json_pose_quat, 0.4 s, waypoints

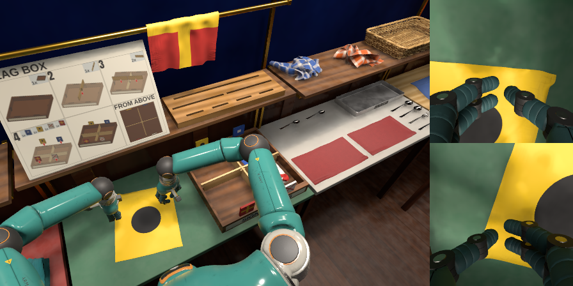R 539 -108 849, 17 1 -99, -16 99 -2, 6, tips 0 -12 145, 12 11 146, -12 11 146. L 577 100 849, 25 -1 -97, 96 -15 25, 6, tips 0 12 146, 12 -11 147, -12 -11 147. Base. Camera -85 40 1795, 61 -35 -71, -48 -88 2
{"right": {"position": [0.539, -0.108, 0.849], "rotation": [0.086, -0.082, 0.993, -0.003], "gripper": 0.006, "thumb": [0.000, -0.012, 0.145], "index": [0.012, 0.011, 0.146], "middle": [-0.012, 0.011, 0.146]}, "left": {"position": [0.577, 0.100, 0.849], "rotation": [0.087, 0.752, 0.647, 0.094], "gripper": 0.006, "thumb": [0.000, 0.012, 0.146], "index": [0.012, -0.011, 0.147], "middle": [-0.012, -0.011, 0.147]}, "base": [0.000, 0.000, 0.000]}

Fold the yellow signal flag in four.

{"right": {"position": [0.536, -0.108, 0.847], "rotation": [0.080, -0.123, 0.989, -0.004], "gripper": 0.040, "thumb": [0.000, -0.030, 0.145], "index": [0.012, 0.029, 0.146], "middle": [-0.012, 0.029, 0.147]}, "left": {"position": [0.575, 0.100, 0.848], "rotation": [0.081, 0.755, 0.645, 0.087], "gripper": 0.039, "thumb": [0.000, 0.030, 0.146], "index": [0.012, -0.029, 0.147], "middle": [-0.012, -0.028, 0.147]}, "base": [0.000, 0.001, 0.000]}
